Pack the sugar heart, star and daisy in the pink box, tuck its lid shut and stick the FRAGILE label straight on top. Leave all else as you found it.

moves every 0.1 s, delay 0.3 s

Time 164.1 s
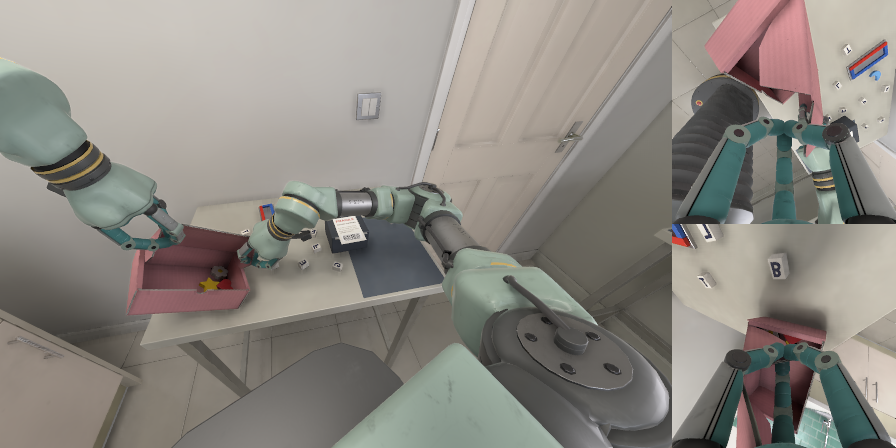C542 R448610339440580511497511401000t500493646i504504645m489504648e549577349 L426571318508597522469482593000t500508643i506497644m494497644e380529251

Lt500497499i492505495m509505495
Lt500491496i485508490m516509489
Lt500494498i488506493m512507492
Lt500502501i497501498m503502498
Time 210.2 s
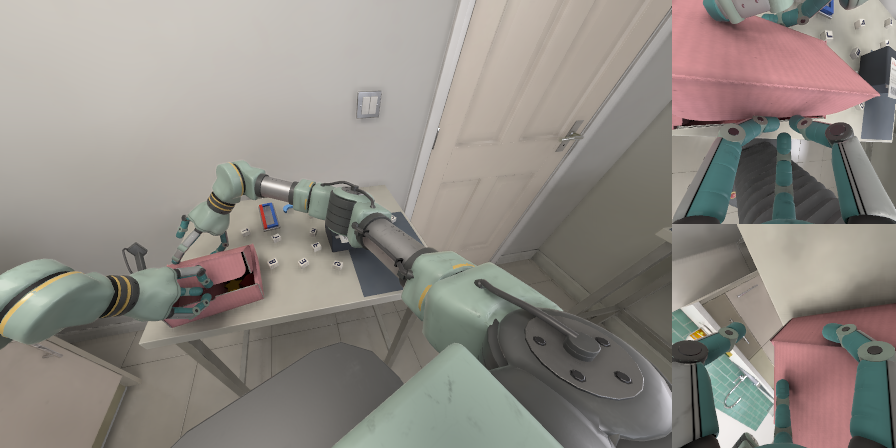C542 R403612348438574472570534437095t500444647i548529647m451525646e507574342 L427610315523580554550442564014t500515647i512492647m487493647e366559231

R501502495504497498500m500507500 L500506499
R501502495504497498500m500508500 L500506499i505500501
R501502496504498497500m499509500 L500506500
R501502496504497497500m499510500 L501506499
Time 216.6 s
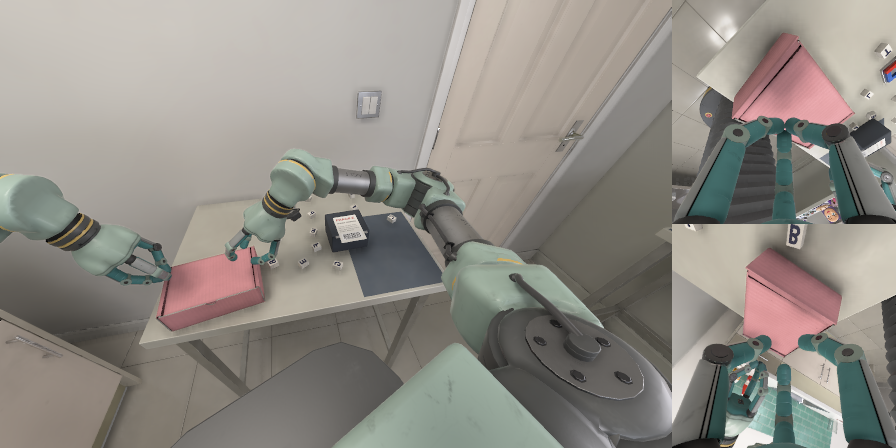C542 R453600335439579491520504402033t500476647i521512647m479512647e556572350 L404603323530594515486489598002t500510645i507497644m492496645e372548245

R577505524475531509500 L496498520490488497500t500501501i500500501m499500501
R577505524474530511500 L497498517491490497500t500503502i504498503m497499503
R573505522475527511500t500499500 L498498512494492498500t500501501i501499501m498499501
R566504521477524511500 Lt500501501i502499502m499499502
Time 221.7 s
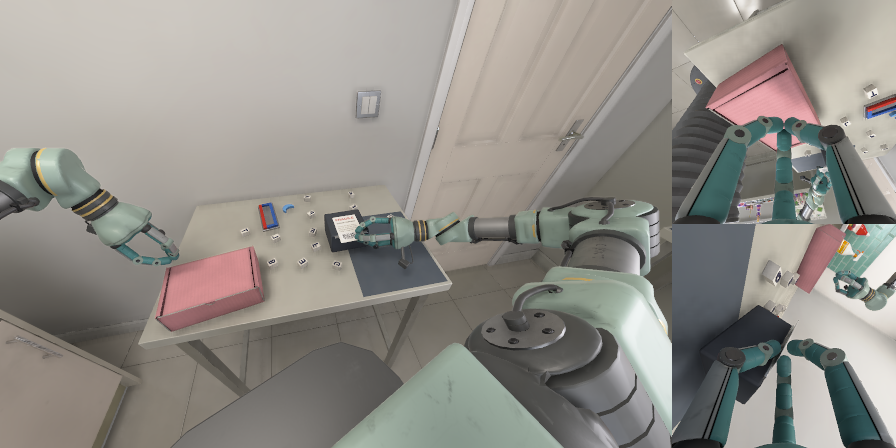C542 R517617368403522510478403503007t500488647i510506647m490506647e614565318 L401602334534594505463508592003t500509647i508496647m492495647e382546260

Rt500504498i495497497m505496497
Rt500509494i488492491m512492491
Rt500515491i481488486m518488486
Rt500517490i480488485m520487485
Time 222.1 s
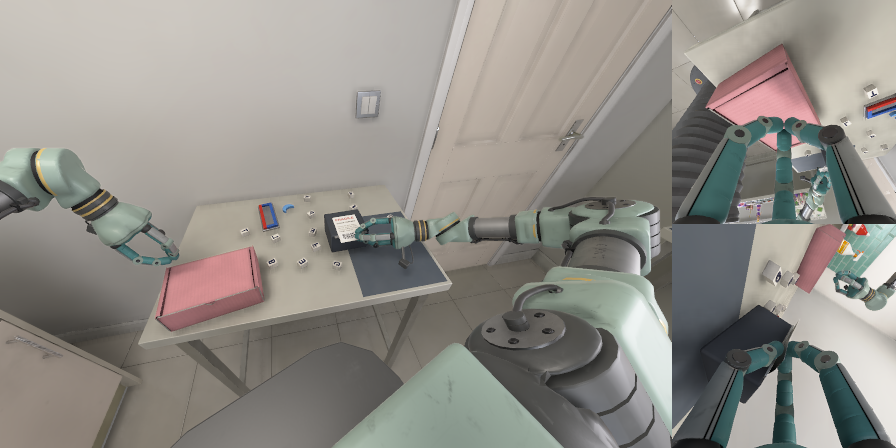C542 R517617368403522510478403503002t500491648i507505648m493505648e614565318 L401602334534594505463508592003t500509647i508496647m492495647e382546260

Ri480488485
hold
hold
hold
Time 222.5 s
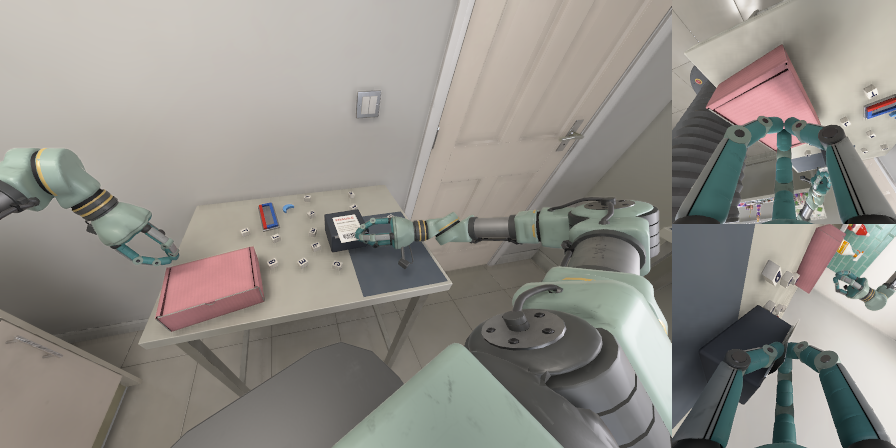C542 R517617368403522510478402503000t500492646i506503646m495504646e614565318 L401602334534594505463508592003t500509647i508496647m492495647e382546260

R501496498
R501492497
R501484495
R502477491
R504468485
R502462480
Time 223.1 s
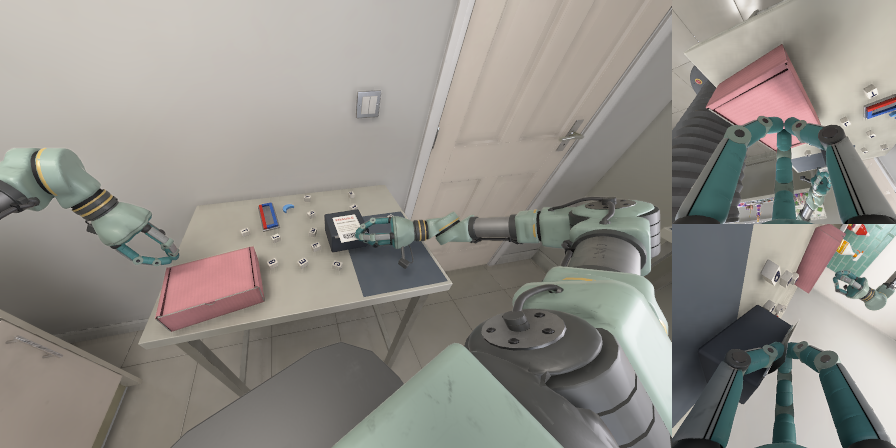C542 R517616368403522511478403503000t500492646i506503646m495504646e615563318 L401602334534594505463508592003t500509647i508496647m492495647e382546260

R493463476
R479469474499499501500
R460480473497498502500
R445489474496498502500
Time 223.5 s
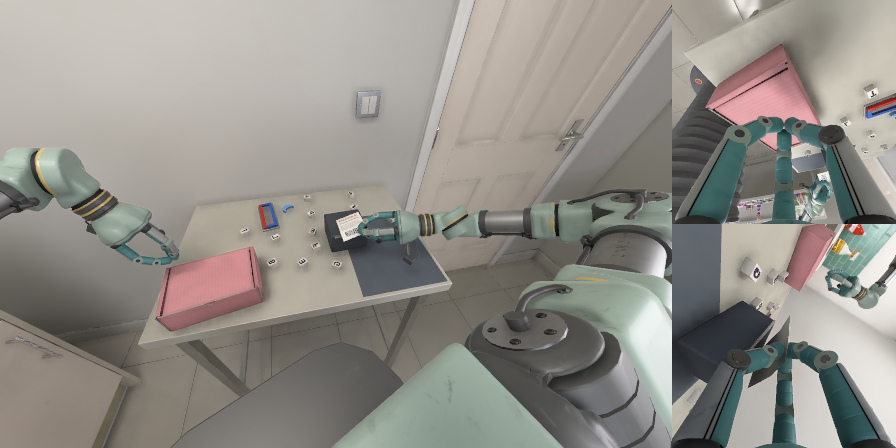C542 R518605363403522511478403503000t500492646i505503646m495504646e619555313 L401602334534594505463508592003t500509647i508496647m492495647e382546260

R434496475495498503500
R431498475495498503500
R430498475495498503500
R430498474495498502500
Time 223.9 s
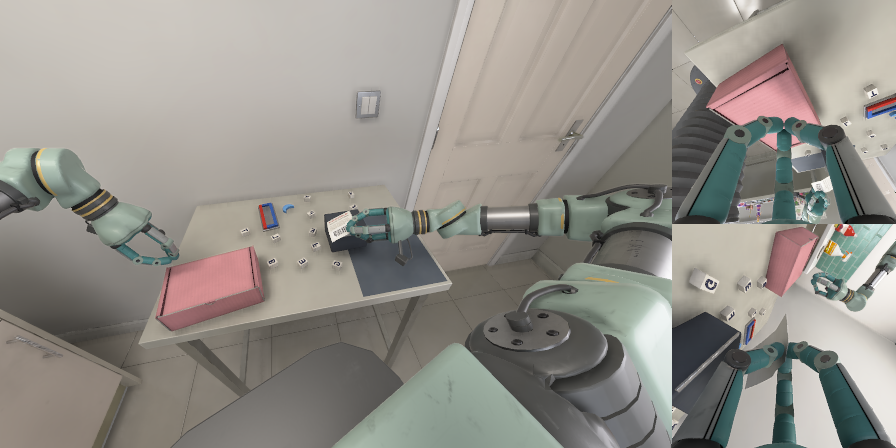C542 R501599353403521508480402507000t500492646i505503646m495504646e616560317 L401602335534594505463508592003t500509647i508496647m492495647e382546260

R430498474496498502500
R430498474496498503500
R430499475495498503500
R430499475495498503500
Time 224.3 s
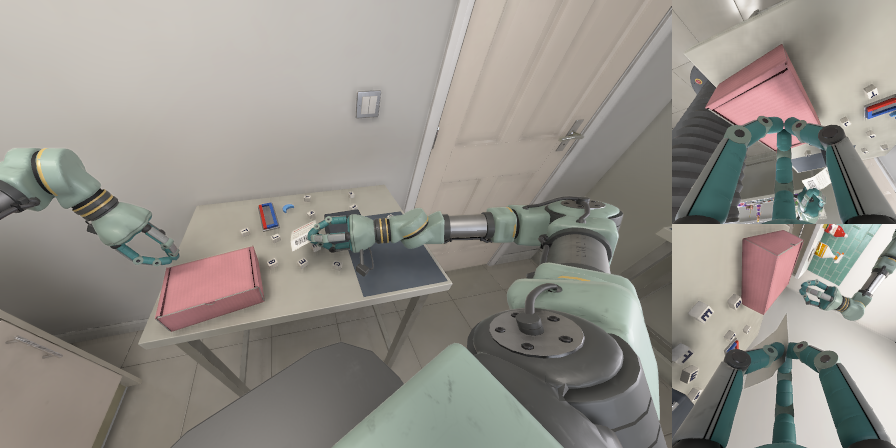C542 R479599345402518505482402512000t500492646i505503646m495504646e601572330 L401602334534594505463508592003t500509647i508496647m492495647e382546260

R430499475495498502500
R431499475495499502500
R436500477494499501500
R444502480492499500500
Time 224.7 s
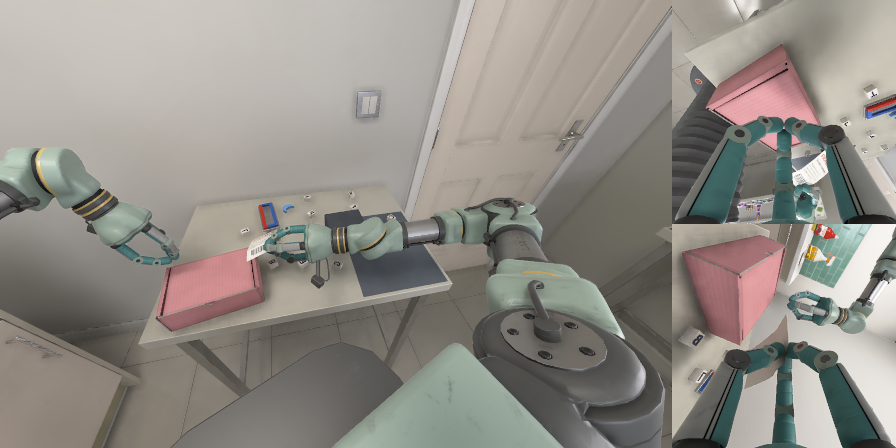C542 R454599336401515501486403517000t500492646i505503646m495504646e579582341 L401602334534594505463508592003t500509647i508496647m492495647e382546260

R461506487489499498500
R477511493486500496500
R492514498484500494500
R498514499484500494500
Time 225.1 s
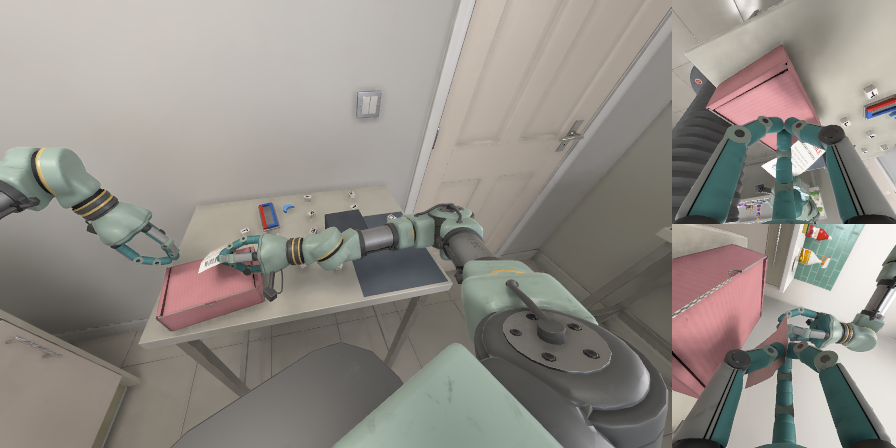C542 R433599329401514498486404525000t500492646i505503646m495504646e558589345 L401602334534594505463508592003t500509647i508496647m492495647e383546260

R501512499485500494500
R501510497487500495500
R502506496491500496500
R501504496494500498500
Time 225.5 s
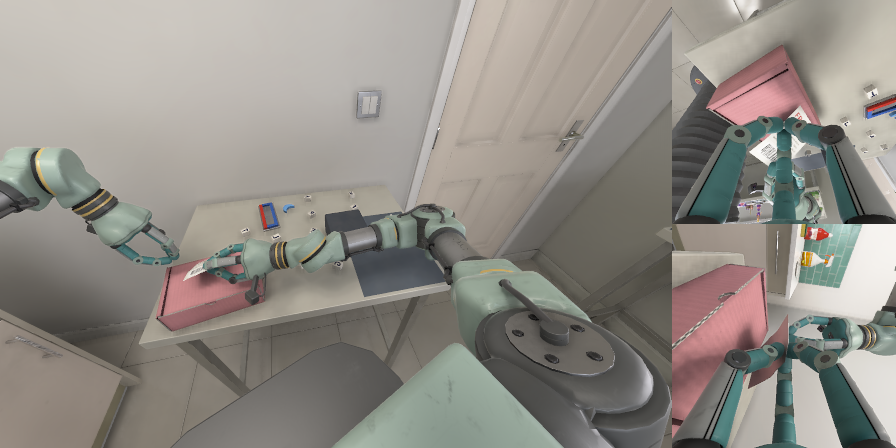C542 R429604328402520495480412542000t500492646i505503646m495504646e555588346 L401602334534594505463508592003t500509647i508496647m492495647e382546260

hold
hold
R501499499
hold
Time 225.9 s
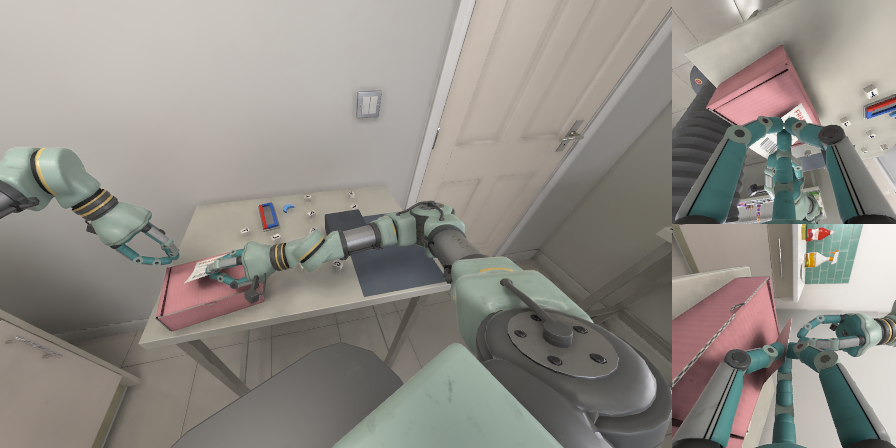C542 R429607327403523492476418552000t500492646i505503646m495504646e555587346 L401602334534594505463508592003t500509647i508496647m492495647e383546260

hold
hold
hold
R501499499
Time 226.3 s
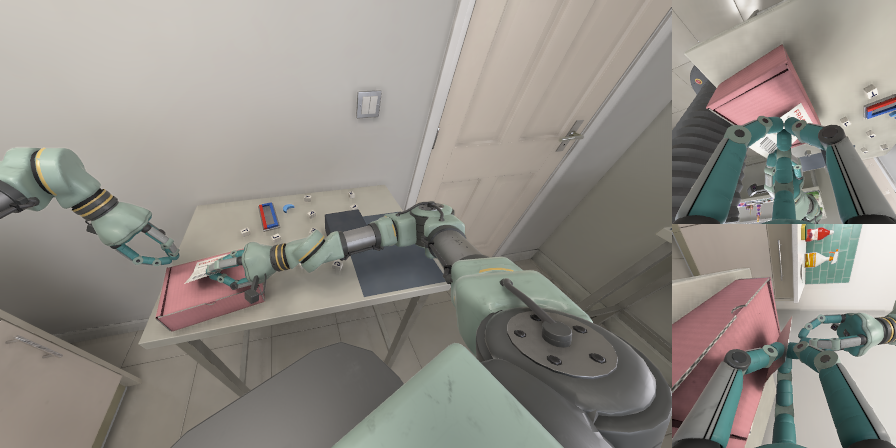C542 R429607327403523492476418552000t500492646i505503646m495504646e555587346 L401602334534594505463508592003t500509647i508496647m492495647e383546260

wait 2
R500499498499500499500 L509503502
R498500497497501498500 L519507507
R498501496494501497500 L530512512
R499503496491501497500 L536515515
R501504497490500496500 L537516515
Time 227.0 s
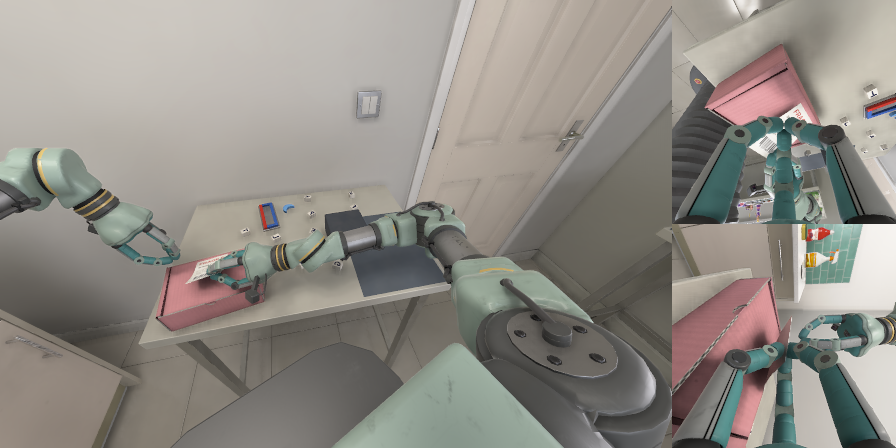C542 R429608327403524492475419554000t500492646i505503646m495504646e555587346 L405604336534594505463508592003t500509647i508496647m492495647e383547261

R501505497490500496500 L535517514
R501503498493500497500 L523518509
L512518503
L503515499
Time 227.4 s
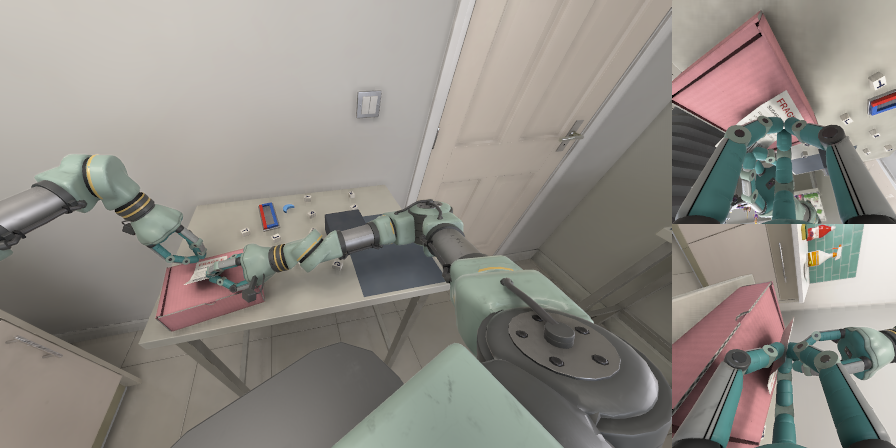C542 R429610326404527490472427562000t500492646i505503646m495504646e554585347 L416609341534594505463509593003t500509647i508496647m492495647e389551267

R500499498499500500500 L500510498500500499500
L499506498
Rt500512494i485491490m515491490 L500505499
Rt500504498i495497497m505497497
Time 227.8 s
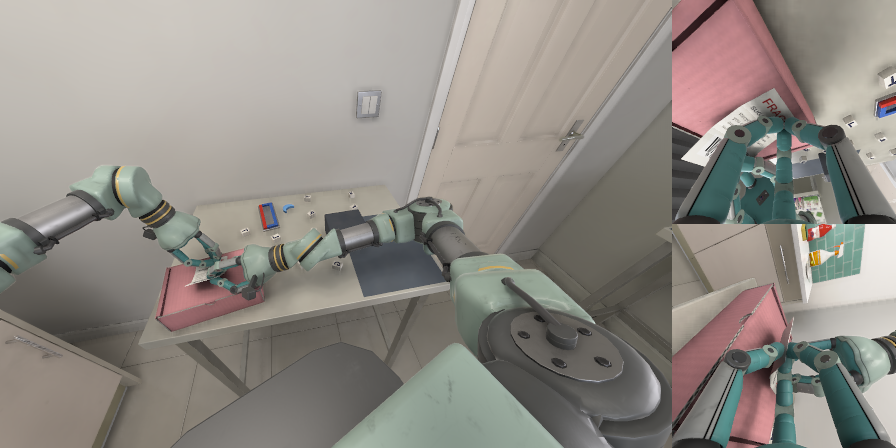C542 R429610326405528489472429565000t500492646i505503646m495504646e554585347 L419615343534594505463509592003t500509647i508496646m492495647e390555269

Rt500499500i501500500m499500500 L500503498t500502501
R499499500t500498500i502501500m498501500 L500497497
R498499502t500497500i503502500m497501500 L499492494t500503501i503500501
R498499503t500496500i503502500m497502500 L495488485
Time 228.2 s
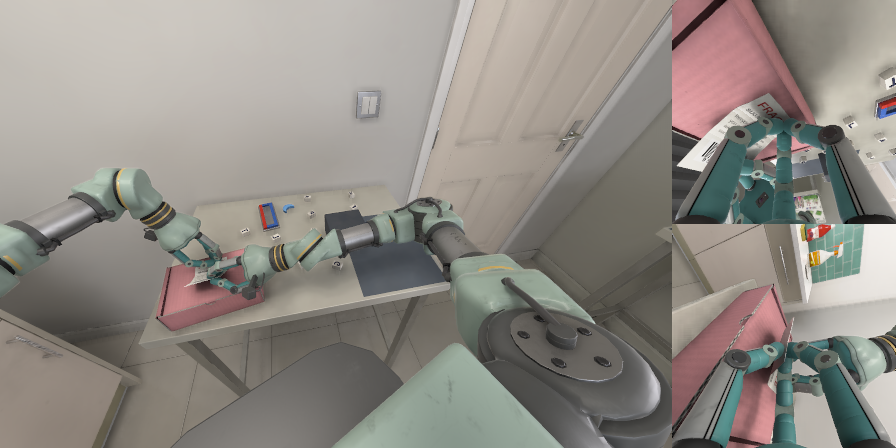C542 R429610326405528489472430565001t500491647i507504647m493505647e553585347 L418615343535594505463509593001t500508646i507495646m491495647e390555270

R498499502t500492500i507504500m494504500 L492486476t500501500i501500500
R499499501t500491500m494503500 L494490473t500499500i499500500
R499498500t500493499 L498496477
Rt500495500 L502503485
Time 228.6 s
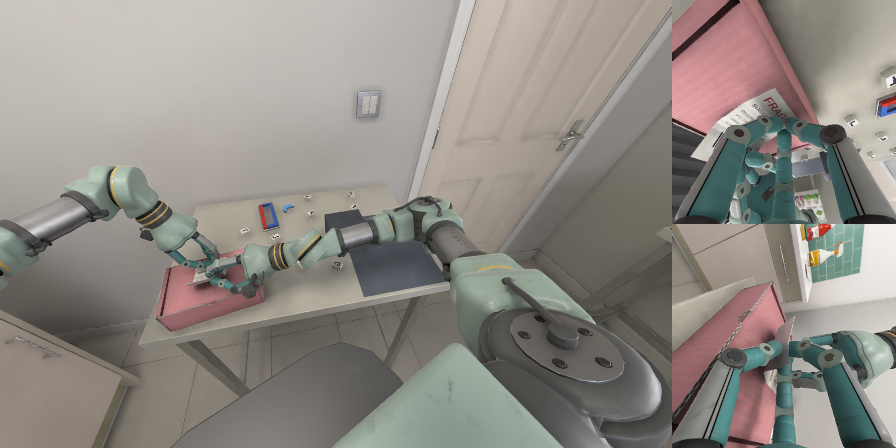C542 R429610327405528489472430565012t500485647i511507646m489507647e553584347 L417612337535594505463509592004t500510647i509495647m491495647e387553265

R500499500 L504508490
Rt500499500 L504509495
Rt500501500 L502509497
L501508498
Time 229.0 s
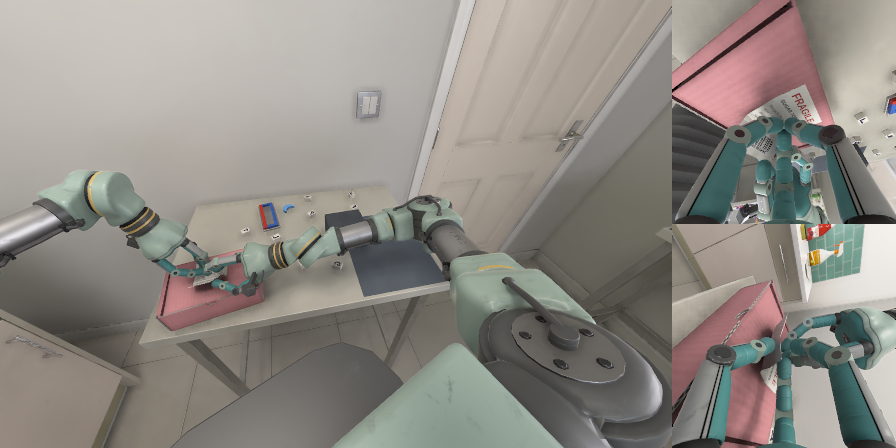C542 R428610328405528489472430565021t500479646i514508647m486509647e553584347 L417613333535594505463509593003t500509647i508495647m491495647e382554261

R500497498t500502500 L501507498
R501495496t500502500m500502500 L501505498m500499500
R501492495t500503500 Li502499501
R502490493m500502501 Li503499502
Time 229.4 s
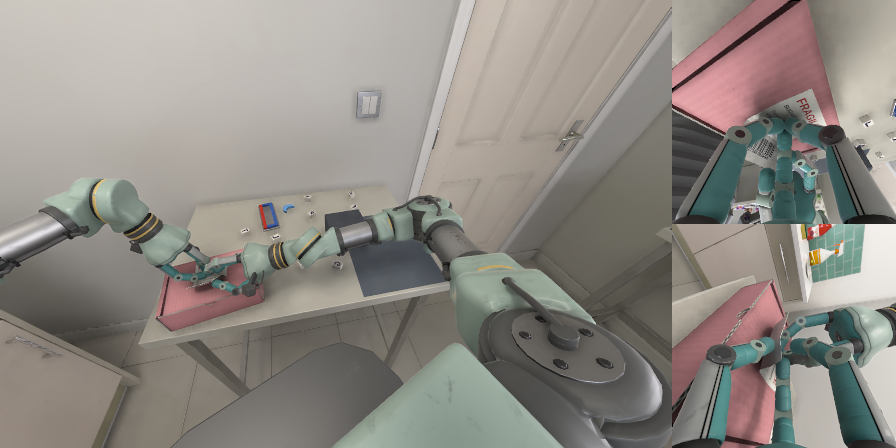C542 R428610328405528489472430565020t500479646i515508647m485507646e553584347 L417615333535594505463509592001t500509647i506496646m492496647e382555260

R502488492t500503500 Li504498502m501499500
R503486490m500502501 Lt500501500i505499502
R503486490t500503499 Lt500502500i506499503m501499499
R503487491t500503499m500500499 Li507499503m501500499
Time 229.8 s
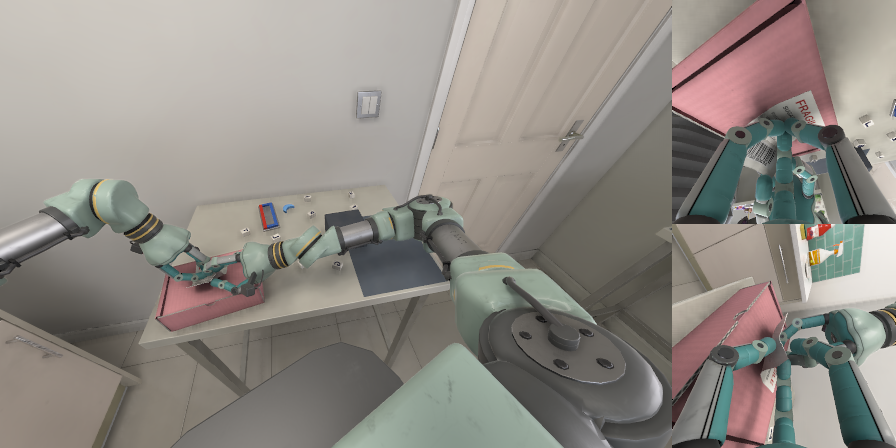C542 R429608326405528489472430565020t500481647i515508647m485509647e553583347 L417615333535594505463509592001t500508646i505495645m491495647e382555260

R502490493 Li507499504
R502493495m500499500 Lt500503502i507499503
Li504500502
Rt500503498 Lt500499500i498503499m505503497
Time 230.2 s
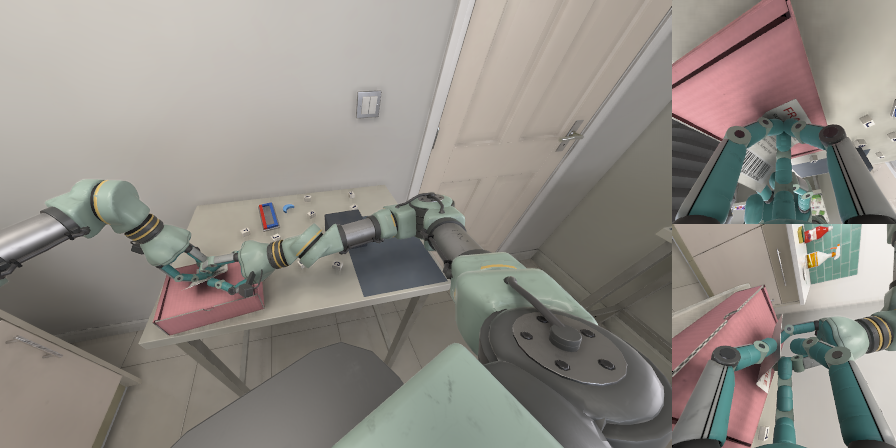C542 R430604324405528489472430565019t500482647i515509647m486509646e554582348 L418616333535594505463509593001t500508645i506495645m491495647e382555261

Lt500496498i493506496m510506495
R501498498 Li494506496m509505495
Rt500502499i496498500m504497500 Lt500498499i495505497m507504496
Rt500499500i496497500m505497500 L498499499i496504498m506503497
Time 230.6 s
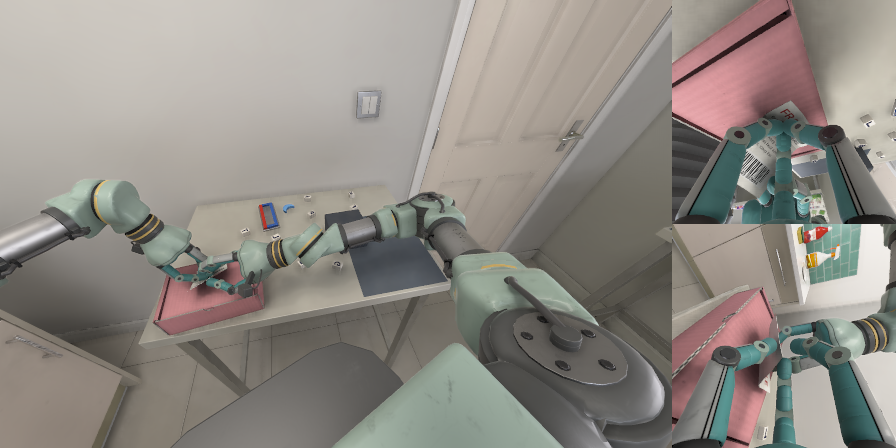C542 R430604323405528489472430565018t500483647i515508647m486509647e554582348 L418616333535594505463509593000t500506645i505495645m492496646e382555261

R501500498i496497500m505497500 L495495499t500499500i497504498
R501501498i495497500m505497500 L490491498
R501503498i495498500m505497500 L486488496500501500500i497503498m505503497
R501502498i495497499m505497499 L481488492500502500500t500502501i503500501m499499501
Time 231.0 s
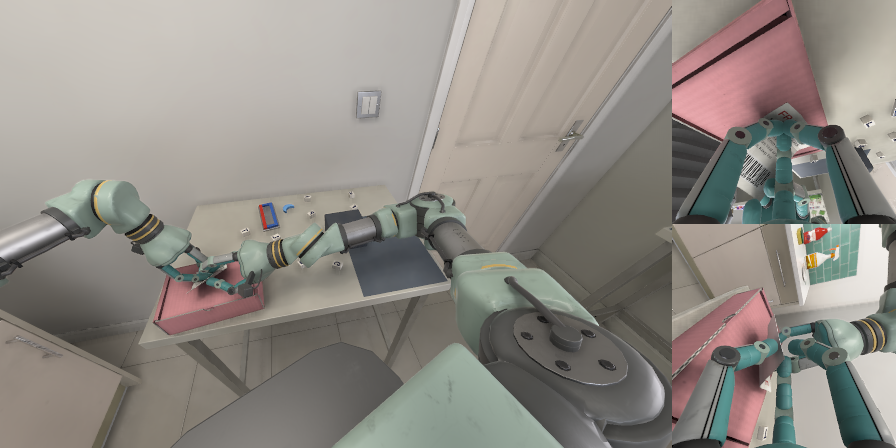C542 R430604323405528489472430565013t500483646i511506647m490506647e554582348 L417616333535594505463509593000t500507645i505495646m493496646e382555261

R501502497i495497499m504497499 L479492488500504500500
R501502497t500503499i495497497m505497497 L480498487500504500500
R501502497t500509496i489494492m512494492 L484505489
R500502498t500514493i482491487m519490486 L490509492
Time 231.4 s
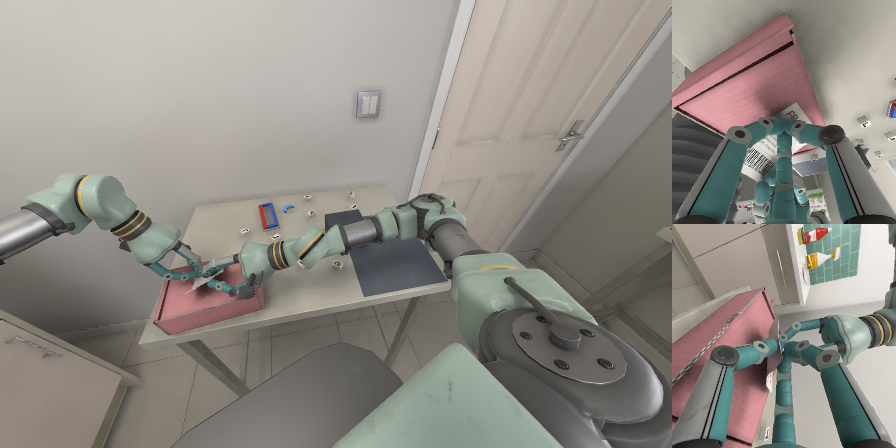C542 R430605323405528489472430565006t500482646i507503647m494503647e554583347 L410612330535594504466509594002t500509646i508496646m492496647e380553258

R500501498t500512494i481491487m520491486 L496510495
Rt500511494 L499508497
L500505499
hold
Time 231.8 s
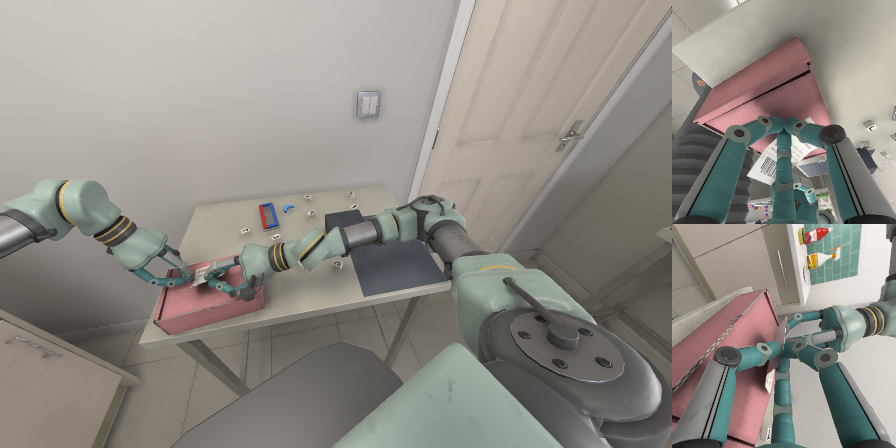C542 R431606322405528489472430565000t500488644i505501645m495500645e554584347 L407615328535594503467509594003t500509646i508496646m492495647e379554256

hold
Lt500501501i501500501
hold
hold
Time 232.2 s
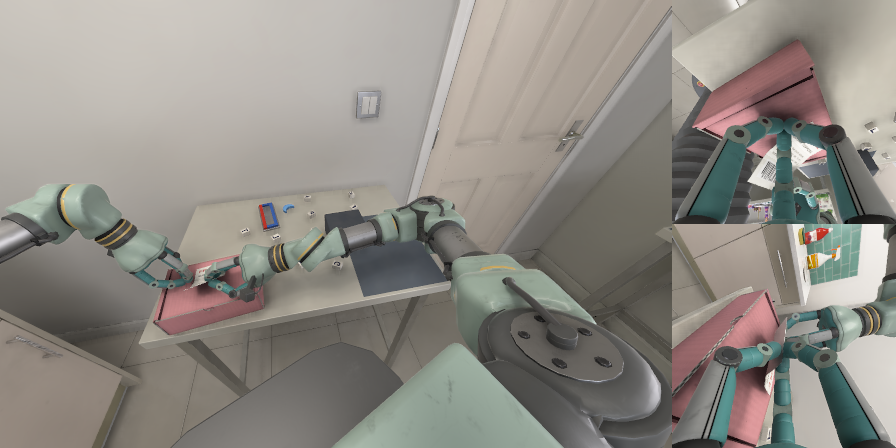C542 R430606322405528489472430565000t500488644i505500645m495500645e554584347 L406616328535594504467509594002t500509646i507495646m492495647e378554256

R500498499503500501500 Lt500502501i502500501
R500496500506501503500
R500494500510501505500
R500493500512502507500 Lt500503501
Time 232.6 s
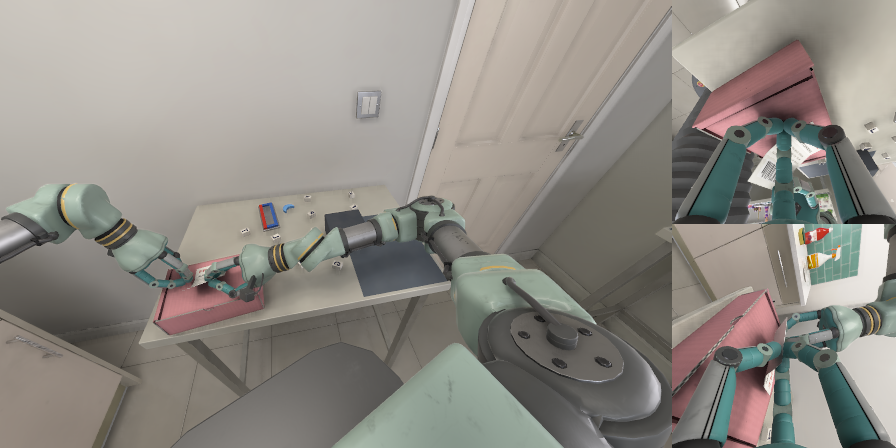C542 R430606323405528489472429565000t500488644i505500645m495500645e554584347 L406616328535594503467509594002t500508646i507495646m492495647e378554256

R499493500514502508500
R499492501515502509500 Li503500502
R499492501515501509500 Lt500503502
R499492501514501509500
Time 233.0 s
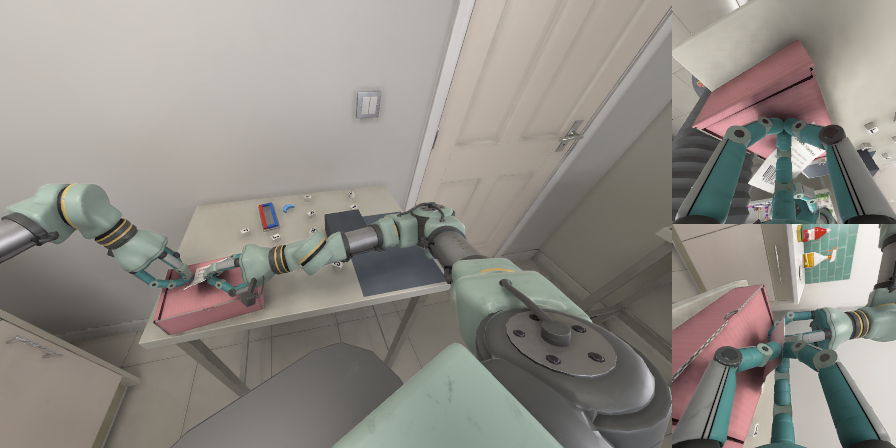C542 R430604323402521495480418553000t500488644i505500645m495500645e555590345 L406616328535594503467509594002t500509646i507495646m492495647e378554256

R499494500512501507500
R499495500510502506500 Li504499502
R500496500
hold
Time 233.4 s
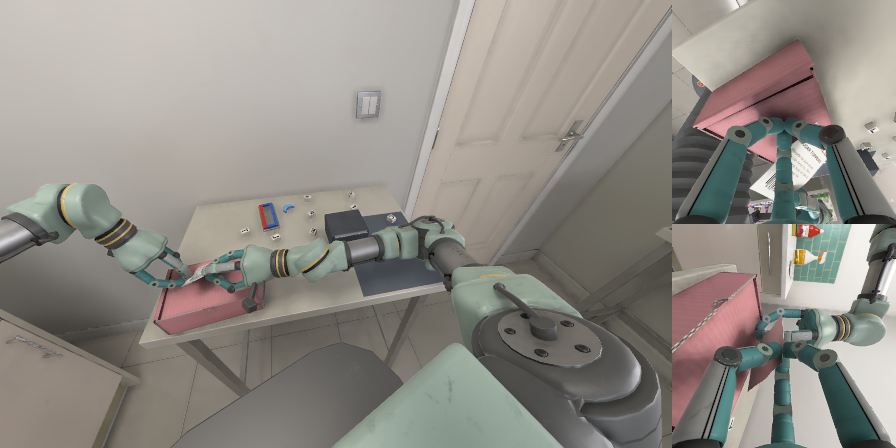C542 R430601324401512498488409541000t500488644i505500645m495500645e556597342 L406616328535594503467509594002t500509646i507496646m492495647e378554256

Lt500504502
hold
Li505499502
hold
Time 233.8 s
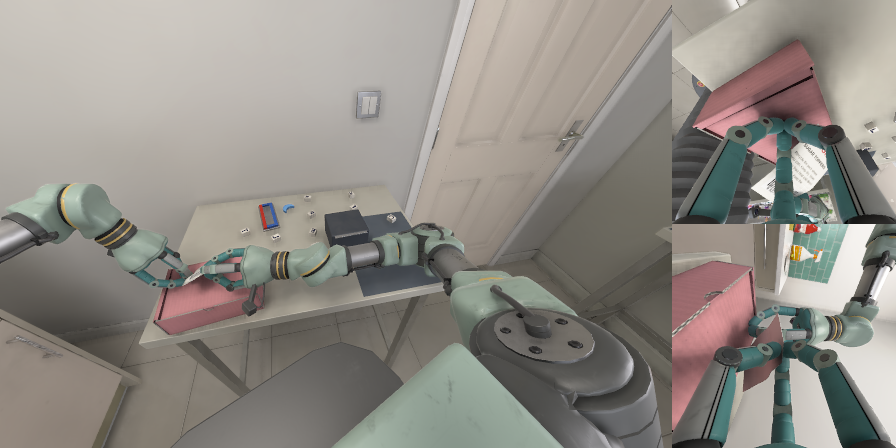C542 R430601324400509500492407536000t500488644i505500645m495500645e556599340 L406616328535594503467509594002t500509646i507496646m492495647e378554256

R500501499499500500500 L500501499
R499502499497500500500 L500498499
R499504500495500499500 L499493500t500505502
R499506500493500498500 L498488502i505499502
R499507499492500498500 L497483504t500501500i503499501
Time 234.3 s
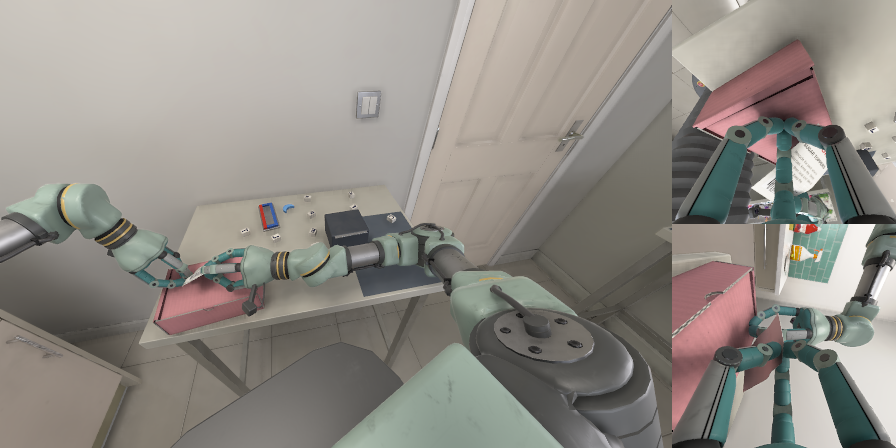C542 R430601324400509500492408537000t500488644i505500645m495500645e556599340 L406615328535594503467509594003t500509647i508496647m492495647e378554256

R500507498492500498500 L497480506t500497499i498500499
R501506497492500497500 L497479507i497501499
R501506497492500496500 L498479508t500497499i497501499
R501505497491499496500 L498483507
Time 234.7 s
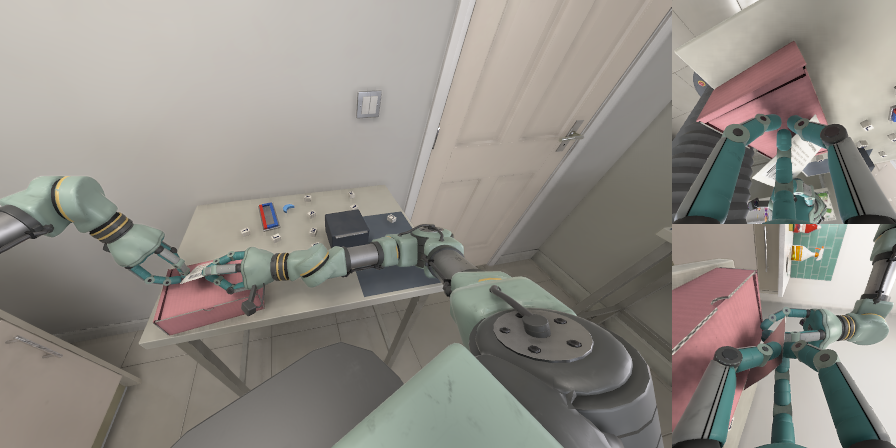C542 R429604324401511499489412546000t500488644i505500645m495500645e556600340 L405611329535594503467509594007t500512648i512495648m492495647e380551257

R501505497491499496500 L499488505i499500499
R501505497491499496500 L499492502
R501505497492499496500
R501503498493499496500
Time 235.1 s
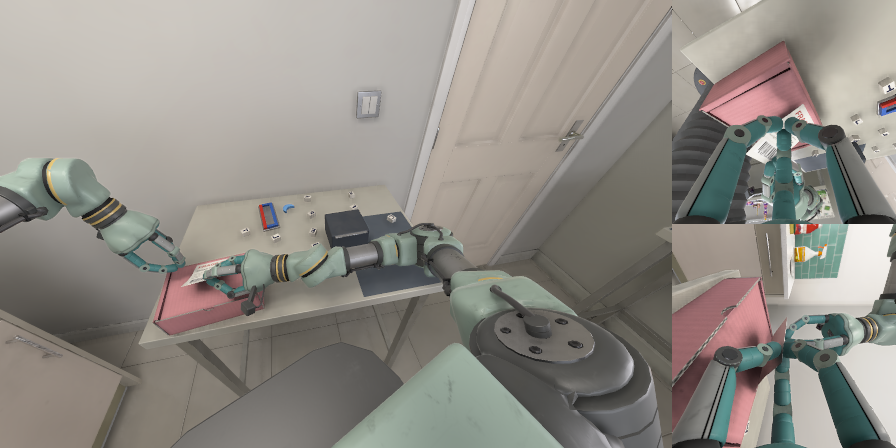C542 R429606323401516497485418555000t500488644i505500645m495500645e556598340 L404605332535594503467509594003t500510647i509495647m492495647e382548259

R500502498495499497500
hold
hold
hold
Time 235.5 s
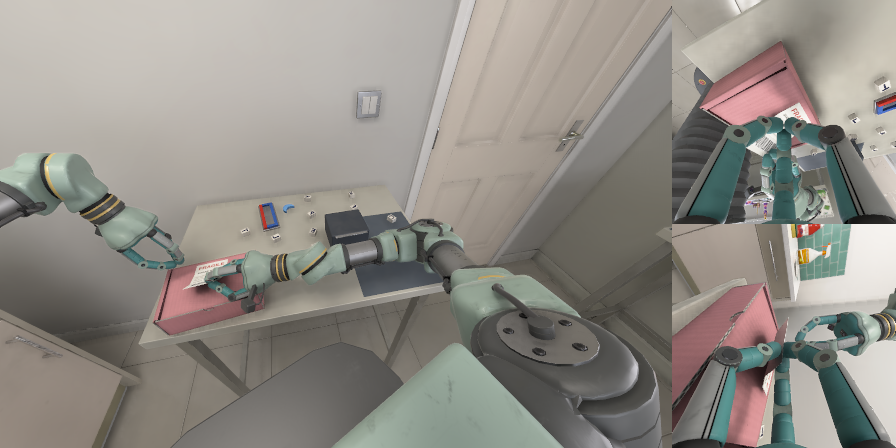C542 R430608323402521494480424562000t500488644i505500645m495500645e556596342 L404604333535594503467509594003t500509647i508495646m492495647e382547260

R501499499 L510503502
R501499499500500500500 L520506507501501501500
L532511512
L537512515
